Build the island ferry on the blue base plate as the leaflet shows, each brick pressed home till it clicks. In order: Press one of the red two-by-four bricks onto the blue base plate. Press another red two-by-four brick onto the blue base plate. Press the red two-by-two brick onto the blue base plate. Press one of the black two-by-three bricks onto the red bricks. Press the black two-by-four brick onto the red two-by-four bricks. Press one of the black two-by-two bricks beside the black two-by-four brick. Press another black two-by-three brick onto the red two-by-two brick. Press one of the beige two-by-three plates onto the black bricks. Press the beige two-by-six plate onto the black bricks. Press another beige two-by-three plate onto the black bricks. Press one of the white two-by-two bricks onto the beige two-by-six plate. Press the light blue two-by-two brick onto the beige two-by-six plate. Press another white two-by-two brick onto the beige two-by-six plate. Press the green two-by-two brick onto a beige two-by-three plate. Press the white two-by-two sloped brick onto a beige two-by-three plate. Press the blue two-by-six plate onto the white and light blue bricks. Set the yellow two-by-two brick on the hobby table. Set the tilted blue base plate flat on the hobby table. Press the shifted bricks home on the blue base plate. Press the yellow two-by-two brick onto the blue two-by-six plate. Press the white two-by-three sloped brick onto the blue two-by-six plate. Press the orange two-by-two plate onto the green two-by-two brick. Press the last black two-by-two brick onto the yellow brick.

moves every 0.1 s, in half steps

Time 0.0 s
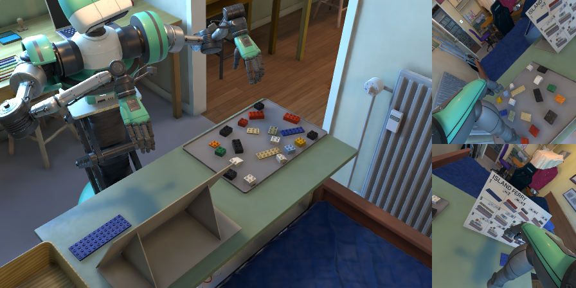C540 R443719520501600500552499415096t515488623i521606624m504606625r487607622l472604602e353698513 L525713606501600499448501585096t515512623i521394624m504394625r487393622l472396602e493721687

hold
R500498500 L500502500e502508493
R500496500e503506497 L500510500e505526484
Re506512494 L499522498e507544475
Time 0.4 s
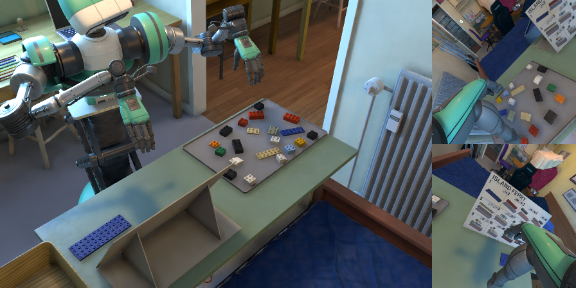C540 R443719520501600500552499415096t515488623i521606624m504606625r487607622l472604602e353698513 L525714606501600499448501585096t515512623i521394624m504394625r487393622l472396602e493723685

R500498500e510518493 L501530498e508554472
Re514522491 L501532498e508556472
Re516524491 L500534500e508558472
Re516524491 L498534501e508556472
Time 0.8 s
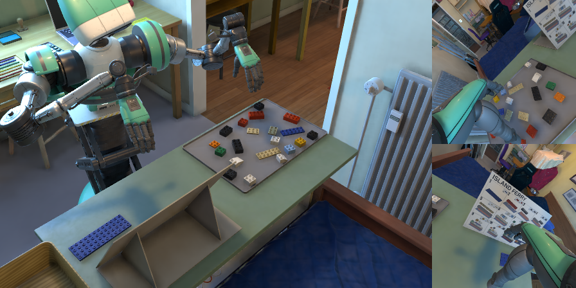C540 R443719520501600500552499415096t515488623i521606624m504606625r487607622l472604602e356703511 L525722606501600499448501585096t515512623i521394624m504394625r487393622l472396602e494736679

R500498500e516522491 L498532501e509552474
R500500500e514518491 L498524501e509544476
R500500500e509514495 L499516502e508534477
Re506508498 Le505522482
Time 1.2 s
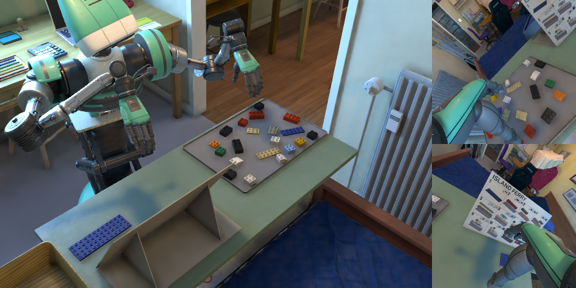C540 R443719520501600500552499415096t515488623i521606624m504606625r487607622l472604602e359707509 L525727606501600499448501585096t515512623i521394624m504394625r487393622l472396602e496746674

hold
hold
hold
hold
hold
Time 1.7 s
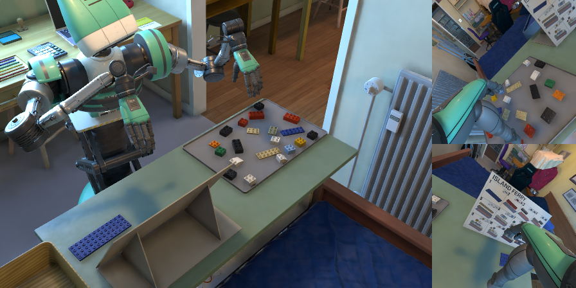C540 R443719520501600500552499415096t515488623i521606624m504606625r487607622l472604602e359707509 L525727606501600499448501585096t515512623i521394624m504394625r487393622l472396602e496747673

B500502503
B501508512
B503518525
B504528538
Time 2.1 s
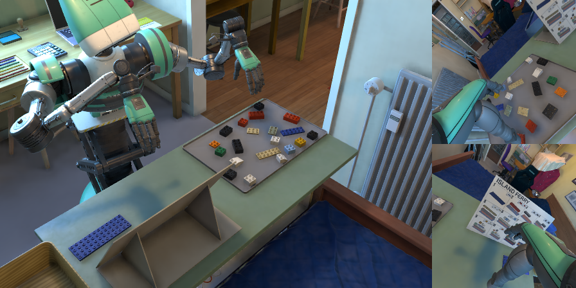C540 R449719523501600500555499417096t515488623i521606624m504606625r487607622l472604602e367707510 L528726612501600500445501583096t515512623i521394624m504394625r487393622l472396602e498747679

B504536550
B504542560
B504548567
B504552572
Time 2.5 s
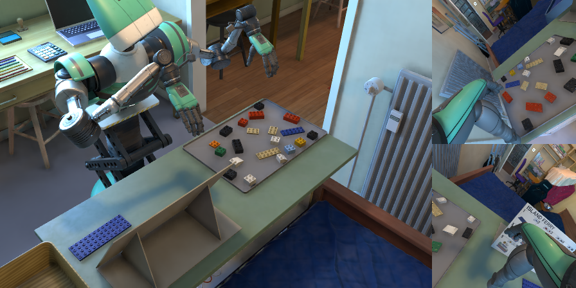C540 R482719545501600500569500427096t515488623i521606624m504606625r487607622l472604602e403707517 L545727646501600500431501572096t515512623i521394624m504394625r487393622l472396602e503747705

B504553575
B504553576
B504552574
B504549569
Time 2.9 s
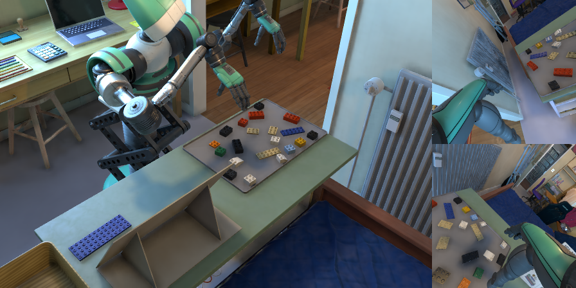C540 R519719580500600500583500445096t515488623i521606624m504606625r487607622l472604602e447707535 L557727693501600500417501555096t515512623i521394624m504394625r487393622l472396602e502747741

B504544562
B504538553
B503530543
B502521530
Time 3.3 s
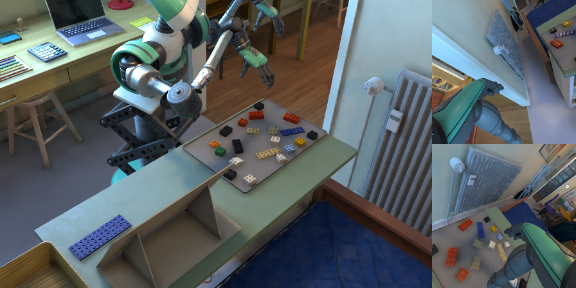C540 R539719611500600500591500459096t515488623i521606624m504606625r487607622l472604602e476707554 L558727729501600499409501541096t515512623i521394624m504394625r487393622l472396602e497747767

B502512517
hold
hold
hold
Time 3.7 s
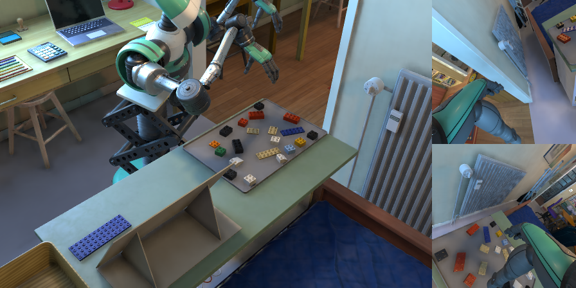C540 R542719616501600500592499462096t515488623i521606624m504606625r487607622l472604602e481707558 L558727734501600500408501538096t515512623i521394624m504394625r487393622l472396602e495747771

hold
hold
hold
hold
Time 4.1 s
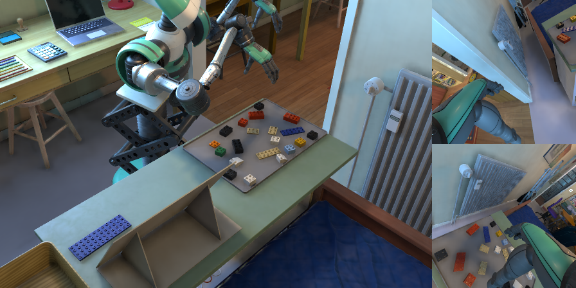C540 R542719617501600500592499462096t515488623i521606624m504606625r487607622l472604602e481707558 L558727734501600500408501538096t515512623i521394624m504394625r487393622l472396602e495747771

hold
hold
Ri501500500r500494501l500499500
Ri502500500m501500500r500467498l502482507
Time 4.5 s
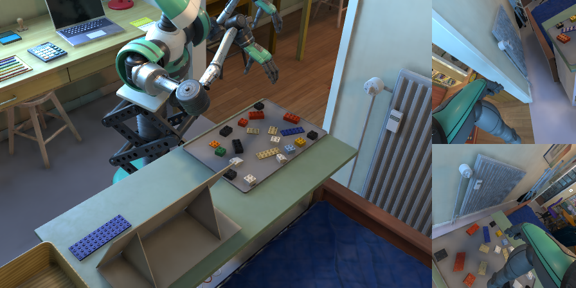C540 R542719616501600500592499462096t515488623i521606624m504606625r487606622l472604602e481707558 L558727734501600500408501538096t515512623i521394624m504394625r487393622l472396602e495747771

Rm502500500r502438474l505451500
Ri502500500m502500500r502444453l507437475
Rr503467451l505454453
Rr502492471l503482460
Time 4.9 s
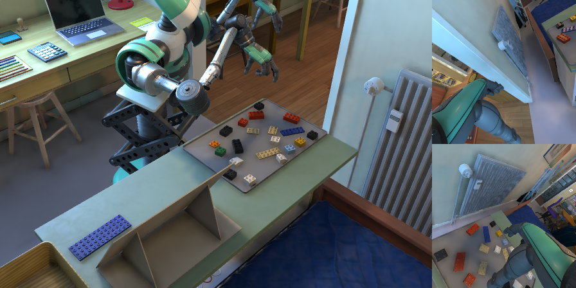C540 R542719616501600500592499462096t515488623i524605624m506606625r490541580l478539582e481707558 L558727734501600500408501538096t515512623i521394624m504394625r487393622l472396602e495747771

Rl500499479
Rl501500496
Rr500501496l501501496
R499502504502500501500
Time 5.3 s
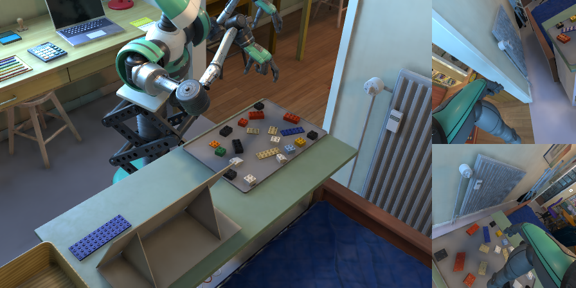C540 R542719616501600500592499462096t515488623i524605624m506606625r490540569l479538562e481707558 L558727734501600500408501538096t515512623i521394624m504394625r487393622l472396602e495747771

R499506511507498502500r500500498l500500499
R501512518511496503500r500500499l500500499e500504500
R500518527516494505500e497502497
R498522534523494508500e497504497
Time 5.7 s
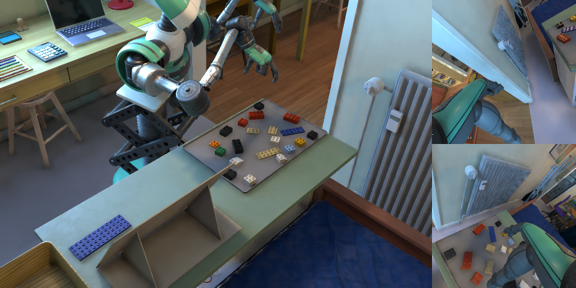C540 R542722621498600508593505465096t515488623i524605624m506606625r490540567l479539559e481708558 L558727734501600500408501538096t515512623i521394624m504394625r487393622l472396602e495747771

R496526543531496512500e497510497
R495528552536496514500e497512497
R493524559542496514500e494512495
R489522566550498518500e494516494
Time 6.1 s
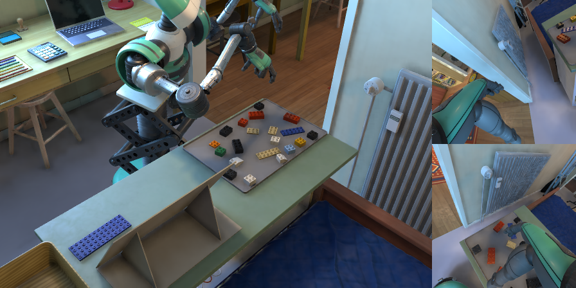C540 R541727633488594533593522471096t515488623i524605624m506606625r490540567l479539559e480711558 L558727734501600500408501538096t515512623i521394624m504394625r487393622l472396602e495747771

R486516571555500523500e494516494
R483508574561504527500e494518495
R485496576566510532500e494520495
R489484574572514537500e492522494
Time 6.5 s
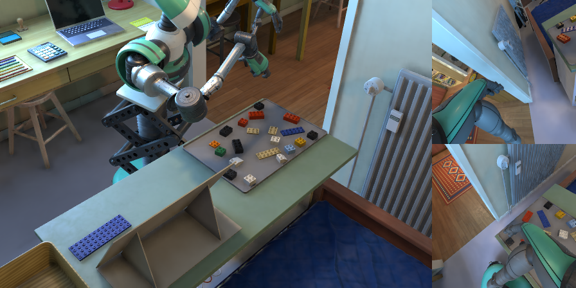C540 R537728650473567570585550485096t515488623i524605624m506606625r490540567l479539559e479714557 L558727734501600500408501538096t515512623i521394624m504394625r487393622l472396602e495747771

R496472568576520542500e491522492
R507458556580526549500e489522493
R523450541582532555500e489526493
R542442523585540560500e488526493
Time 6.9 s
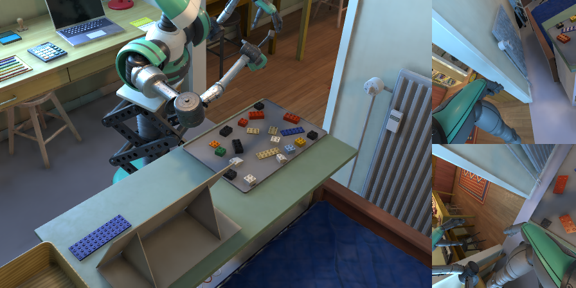C540 R539717664476507597562578509096t515488623i524605624m506606625r490540567l479539559e477719555 L558727734501600500408501538096t515512623i521394624m504394625r487393622l472396602e495747771

R565448499585546566500e488528493
R584454474585550572500e488524493
R592466459582546577500e491520497
R585474457575538575500e499510502
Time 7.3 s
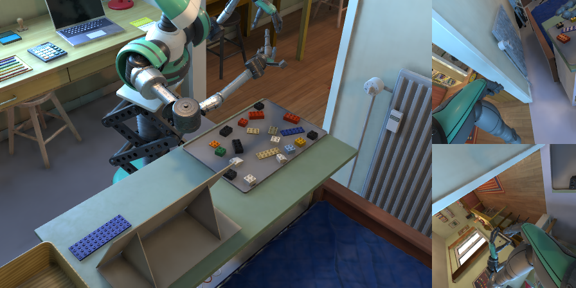C540 R557705659521447582527584547096t515488623i524605624m506606625r490540566l479539559e475724554 L558727734501600500408501538096t515512623i521394624m504394625r487393622l472396602e495747771

R573478465565528570500e506500506
R568486471559522570500e511496509
R568494469557520570500e514494510
R567508467557520570500e513492509
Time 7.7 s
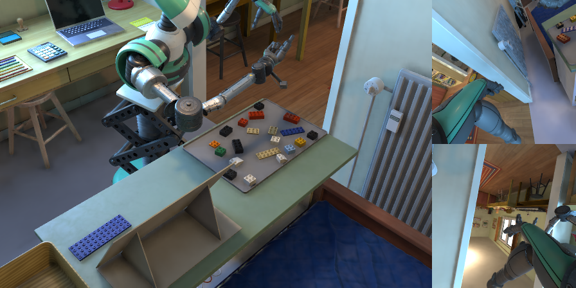C540 R574702651565440547499561579096t515488623i524605624m506606625r490540566l479539559e477723556 L558727734501600500408501538096t515512623i521394624m504394625r487393622l472396602e495747771

R567522465555520571500e514492510
R560536465551520572500e512492511
R555544467552520574500
R546556471550520575500
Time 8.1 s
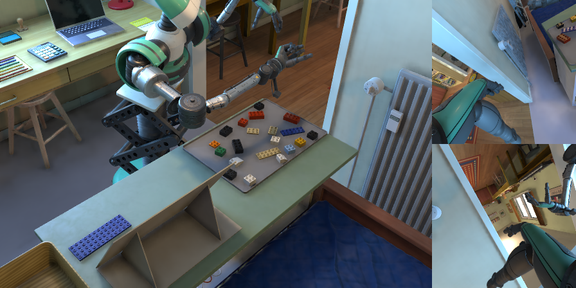C540 R589710642595472516490520597096t515488623i524605624m506606625r490540566l479539559e480721558 L558727734501600500408501538096t515512623i521394624m504394625r487393622l472396602e495747771

R537566476546520574500e511492509
R528570481543520573500
R515572489543518573500
R505568494543516571500e509492510
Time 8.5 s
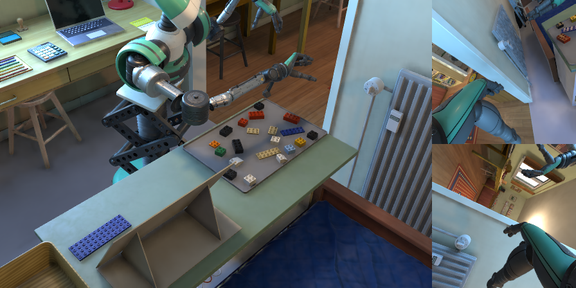C540 R595727637597523501503484599096t515488623i524605624m506606625r490540566l479539559e483719561 L558727734501600500408501538096t515512623i521394624m504394625r487393622l472396602e495747771

R498568492538518570500
R499560482530522570500
R502546464518526566500e512490513
R499530454508524560500e512496513
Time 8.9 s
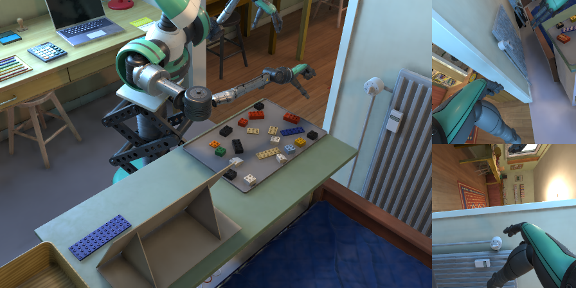C540 R595742633573568497531470590096t515488623i524605624m506606625r490540566l479539559e485717563 L558727734501600500408501538096t515512623i521394624m504394625r487393622l472396602e495747771

R489522457504520555500e512494513
R483514464504516549500e510490512
R475508472503512545500e507492510
R470504478505510543500e509492510
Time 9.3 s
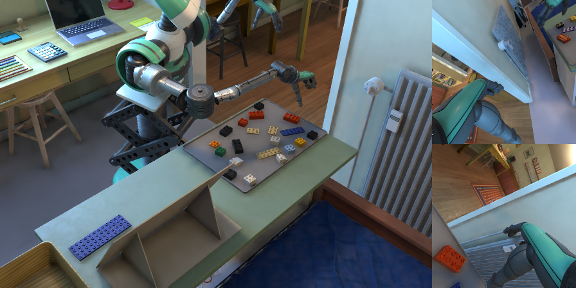C540 R590747625542590493551483584096t515488623i524605624m506606625r490540566l479539559e487716566 L558727734501600500408501538096t515512623i521394624m504394625r487393622l472396602e495747771

R469500482506506540500e507494510
R469498488505504536500e507494510
R469496493505502530500
R471494494506500525500
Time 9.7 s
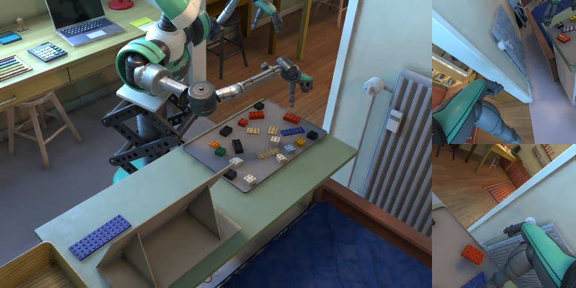C540 R582747622516599496557494582096t515488623i524605624m506606625r490540566l479539559e488715567 L558727734501600500408501538096t515512623i521394624m504394625r487393622l472396602e495747771

R475490495505500524500
R478494496504500520500
R482494497502498514500
R487496500501498510500
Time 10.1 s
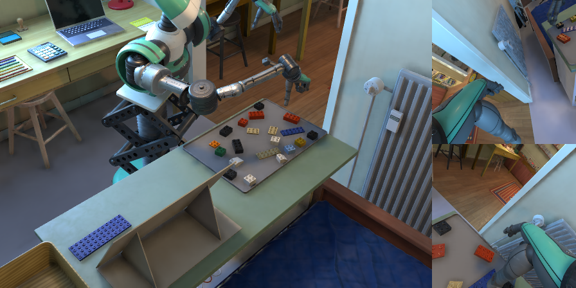C540 R577746621502600499557499582096t515488623i524605624m506606625r490540566l479539559e489714568 L558727734501600500408501538096t515512623i521394624m504394625r487393622l472396602e495747771

R494496500
hold
hold
R500502500i500498501
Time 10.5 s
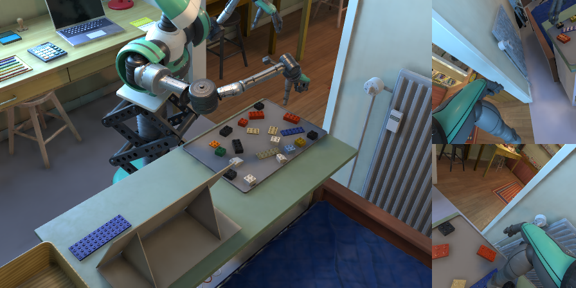C540 R576745621500600500557500582096t515488623i524605624m506606625r490540566l479539559e489713568 L558727734501600500408501538096t515512623i521394624m504394625r487393622l472396602e495747771

R502514501t500506501i500491501m500494500
R506530505t500511501i500486501m500488500
R510546505t500511501i500488500m500488500
R512556507t500512500i500490499m500488500
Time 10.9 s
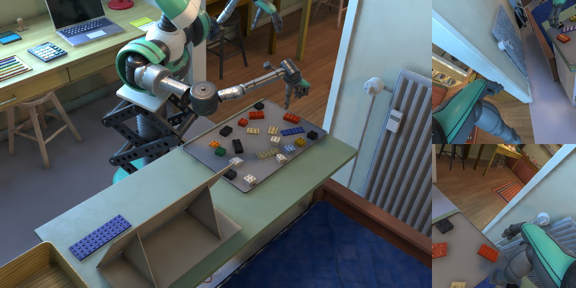C540 R578753622500600500557500582079t515499624i524591625m506595625r490540566l479539559e490716570 L558727734501600500408501538096t515512623i521394624m504394625r487393622l472396602e495747771

R512554507502500499500t500513500i500489500m500488500
R510546505t500513500i500488500m500488500
R506534505t500513500i500488500m500488500
R503522503t500510500i500495500m500490500
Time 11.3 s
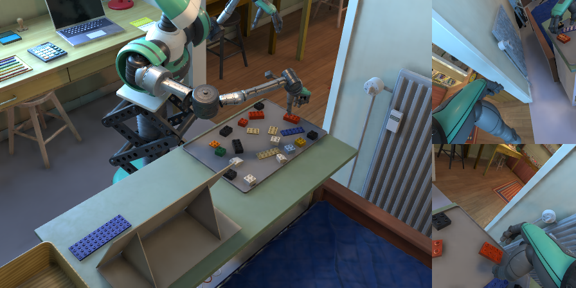C540 R580762623500600500557500582050t515514624i524577625m506580625r490540566l479539559e491721572 L558727734501600500408501538096t515512623i521394624m504394625r487393622l472396602e495747771

R502510501t500503500i500496500m500495500
Rt500502500m500496500
Rt500502500i500498500
Rt501515498i499492499m500492498r500500497l500500499
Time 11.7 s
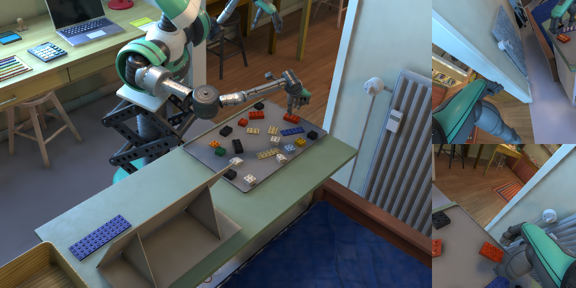C540 R580763623500600500557500582042t515518624i524575625m506575625r490540566l479539559e491722572 L558727734501600500408501538096t515512623i521394624m504394625r487393622l472396602e495747771

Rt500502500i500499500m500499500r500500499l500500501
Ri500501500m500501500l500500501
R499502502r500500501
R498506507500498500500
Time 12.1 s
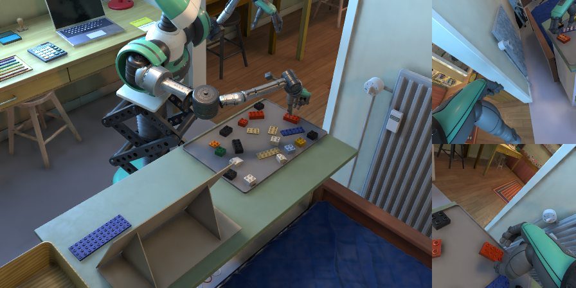C540 R580763623500600500557500582040t515520624i524574625m506574625r490540566l479539560e491722572 L558727734501600500408501538096t515512623i521394624m504394625r487393622l472396602e495747771

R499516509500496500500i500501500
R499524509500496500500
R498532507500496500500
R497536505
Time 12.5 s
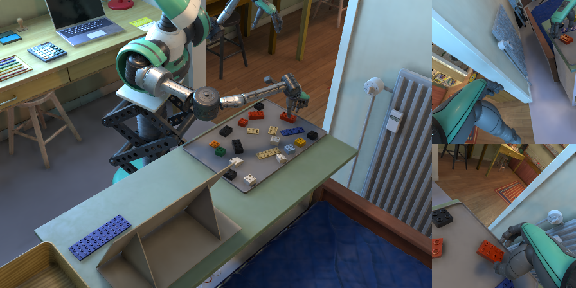C540 R580769625500600500554500584040t515519624i524575625m506575625r490540566l479539560e491724574 L558727734501600500408501538096t515512623i521394624m504394625r487393622l472396602e495747771

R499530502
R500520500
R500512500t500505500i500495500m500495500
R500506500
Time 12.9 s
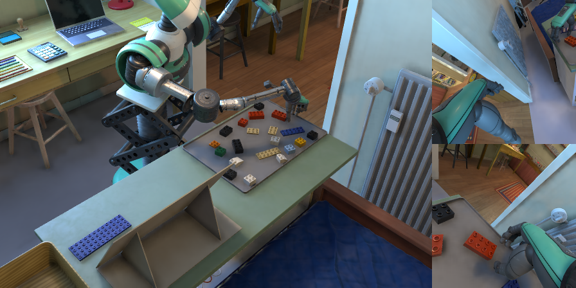C540 R580773625500600500554500584036t515521624i524572625m506572625r490540566l479539560e491727574 L558727734501600500408501538096t515512623i521394624m504394625r487393622l472396602e495747771

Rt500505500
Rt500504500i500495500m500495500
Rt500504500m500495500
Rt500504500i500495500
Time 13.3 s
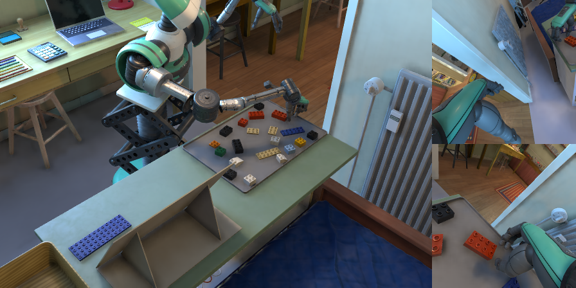C540 R580773625500600500554500584025t515526624i524567625m506566625r490540566l479539560e491727574 L558727734501600500408501538096t515512623i521394624m504394625r487393622l472396602e495747771

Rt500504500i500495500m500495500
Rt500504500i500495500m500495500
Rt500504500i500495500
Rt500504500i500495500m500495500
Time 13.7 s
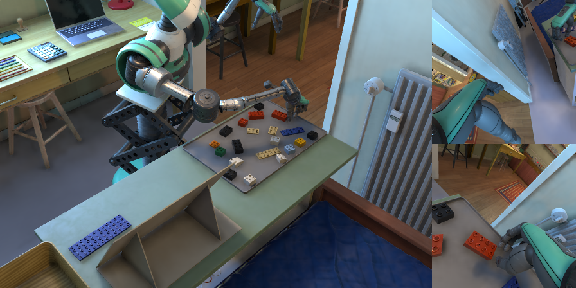C540 R580773625500600500554500584015t515531624i524561625m506561625r490540566l479539560e491727574 L558727734501600500408501538096t515512623i521394624m504394625r487393622l472396602e495747771

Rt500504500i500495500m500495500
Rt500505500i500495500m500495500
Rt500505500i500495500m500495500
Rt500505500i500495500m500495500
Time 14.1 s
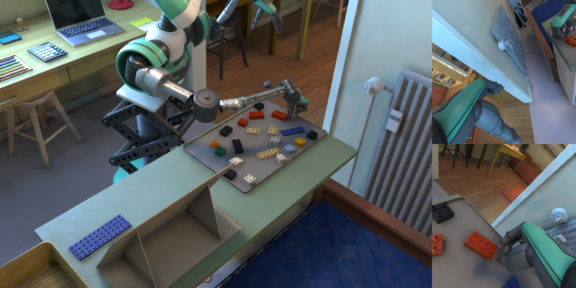C540 R580773625500600500554500584004t516536624i524555626m506555625r490540566l479539560e491727574 L558727734501600500408501538096t515512623i521394624m504394625r487393622l472396602e495747771

Rt500505500i500495500m500495500
Rt499505500i500496500
Ri500499500m501500500
R498488501t500494500i500508500m500509500
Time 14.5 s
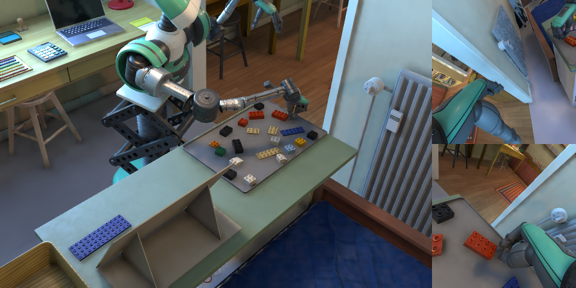C540 R580773625500600500554500584000t515541625i524552626m506552625r490540566l479539560e491727574 L558727734501600500408501538096t515512623i521394624m504394625r487393622l472396602e495747771

R498472501t500488500i500515501m500514500
R500460500t500482500i500518500m500518500e503474497
R500458500t500482500i500517500m500517500
R499468498i500511499
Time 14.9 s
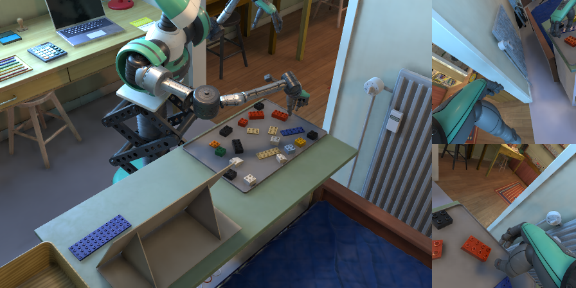C540 R580765626500600500554499584035t515522625i524571626m506572625r490540566l479539560e491723574 L558727734501600500408501538096t515512623i521394624m504394625r487393622l472396602e495747771

R500486500
hold
R500500500
Rt500501500i500499500m500499500
R494502500t500501500i500499500
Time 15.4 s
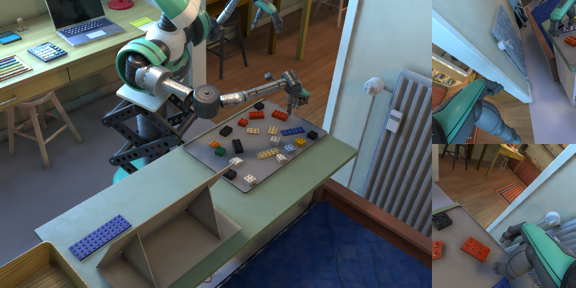C540 R580764625500600500554500584042t515518625i524575625m506575625r490540566l479539560e491722574 L558727734501600500408501538096t515512623i521394624m504394625r487393622l472396602e495747771

R486506502
R480514502
R478520505498502501500i500501500
R482526503
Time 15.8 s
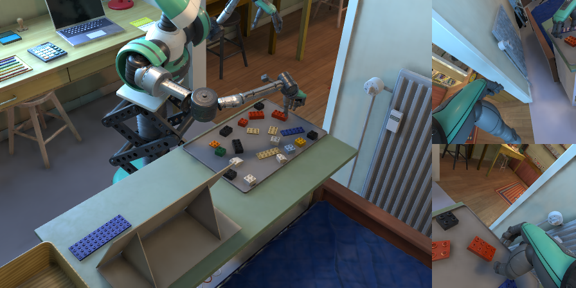C540 R576767626500600500555500584040t515519625i524574625m506575625r490540566l479539560e489724570 L558727734501600500408501538096t515512623i521394624m504394625r487393622l472396602e495747771

R490530503
R496526499
R498518499
R498510501
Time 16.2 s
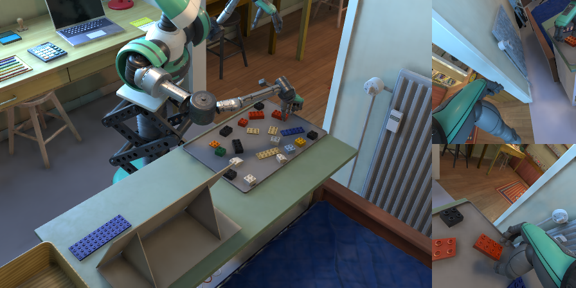C540 R575772626500600500555500584041t515519625i524575625m506575625r490540566l479539560e488727570 L558727734501600500408501538096t515512623i521394624m504394625r487393622l472396602e495747771

hold
hold
Rt500504500i500497500m500497500
Rt500506500i500495500m500495500
R500500500i500495500m500495500
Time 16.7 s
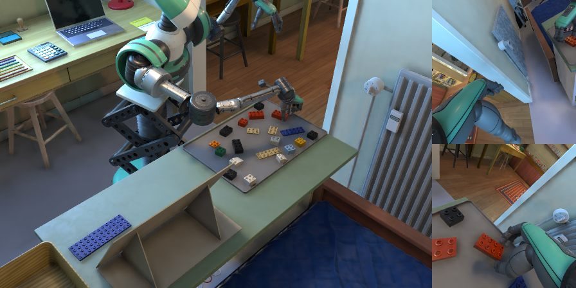C540 R575773626500600500555500584036t515522625i524573625m506572625r490540566l479539560e488727570 L558727734501600500408501538096t515512623i521394624m504394625r487393622l472396602e495747771

Rt500505500i500495500m500495500
Rt500505500i500495500m500495500
Rt500505500i500495500m500495500
Rt500500499i499500500m500495500
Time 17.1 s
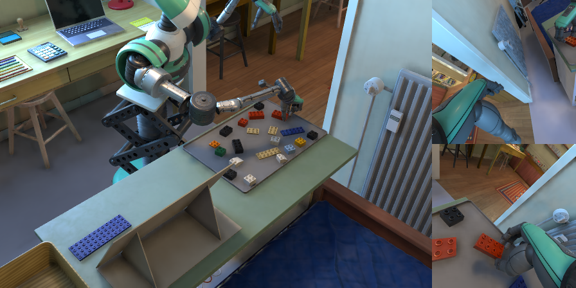C540 R575773626500600500555500584027t515526625i524569626m506566625r490540566l479539560e488727570 L558727734501600500408501538096t515512623i521394624m504394625r487393622l472396602e495747771

Rm500495500
Rm500495500
Rm500495500
Rt500500501m500495500
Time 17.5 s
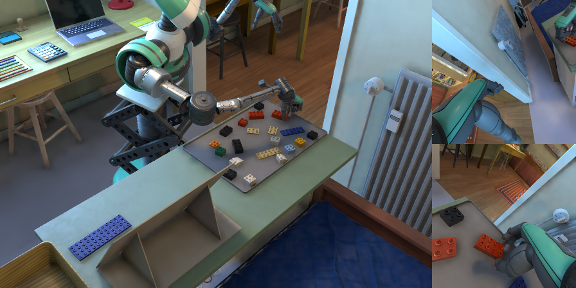C540 R575773626500600500555500584025t515525624i523570626m506560625r490540566l479539560e488727570 L558727734501600500408501538096t515512623i521394624m504394625r487393622l472396602e495747771

Rm500495500
Rm500495500
Rm500495500
Rt500504499i500498499m500499499
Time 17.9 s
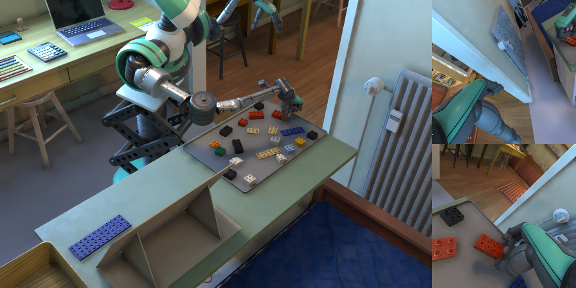C540 R575773626500600500555500584022t515524625i523570626m506554626r490540566l479539560e488727570 L558727734501600500408501538096t515512623i521394624m504394625r487393622l472396602e495747771

Rt501518496i500491498m500494497r500500499l500500498
Rt503527492i499487497m499491495r500500497l501500497
Rt503526491i499486496m499490495
Ri497482495r500500497l501501497
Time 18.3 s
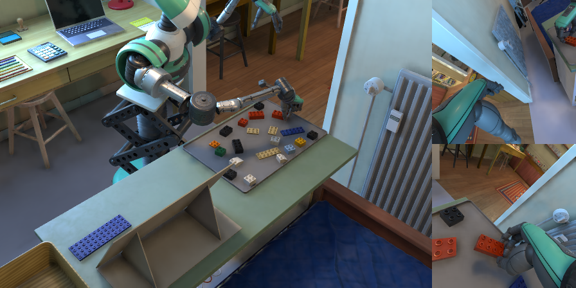C540 R575773626500600500555500584012t513532624i525571626m505546621r490540563l479539557e488727570 L558727734501600500408501538096t515512623i521394624m504394625r487393622l472396602e495747771

Rt505522492i497478494m500498499r500500497
Ri496476493l500500498
Rt506522492r500500497l500500498
Rl500500498
Rt506524491r500500497l500501498
